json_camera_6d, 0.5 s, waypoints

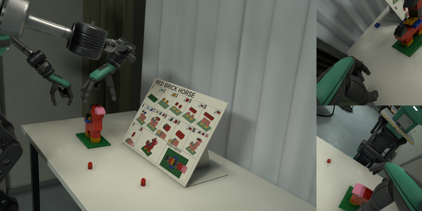R -223 -25 1293, -6 96 27, -87 8 -49, 96, tips 15 -12 123, 23 106 124, 6 104 126, -10 41 66, -22 39 59. L -435 -12 1535, -7 96 27, -95 2 -32, 28, tips 15 -17 124, 15 -77 125, 7 -44 74, -10 -40 66, -21 -39 60. Camera 537, 6 -96 -27
{"right": {"position": [-0.223, -0.025, 1.293], "rotation": [0.495, 0.265, -0.828, -0.867, 0.083, -0.492], "gripper": 0.096, "thumb": [0.015, -0.012, 0.123], "index": [0.023, 0.106, 0.124], "middle": [0.006, 0.104, 0.126], "ring": [-0.010, 0.041, 0.066], "little": [-0.022, 0.039, 0.059]}, "left": {"position": [-0.435, -0.012, 1.535], "rotation": [0.313, 0.275, -0.909, -0.947, 0.025, -0.319], "gripper": 0.028, "thumb": [0.015, -0.017, 0.124], "index": [0.015, -0.077, 0.125], "middle": [0.007, -0.044, 0.074], "ring": [-0.010, -0.040, 0.066], "little": [-0.021, -0.039, 0.060]}}

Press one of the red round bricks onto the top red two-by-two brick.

{"right": {"position": [-0.223, -0.024, 1.275], "rotation": [0.472, 0.266, -0.840, -0.880, 0.076, -0.470], "gripper": 0.076, "thumb": [0.015, 0.005, 0.124], "index": [0.023, 0.090, 0.125], "middle": [0.006, 0.094, 0.125], "ring": [-0.010, 0.041, 0.066], "little": [-0.022, 0.039, 0.060]}, "left": {"position": [-0.435, -0.012, 1.535], "rotation": [0.313, 0.275, -0.909, -0.947, 0.025, -0.319], "gripper": 0.028, "thumb": [0.015, -0.017, 0.124], "index": [0.015, -0.077, 0.125], "middle": [0.007, -0.044, 0.074], "ring": [-0.010, -0.040, 0.066], "little": [-0.022, -0.040, 0.059]}}
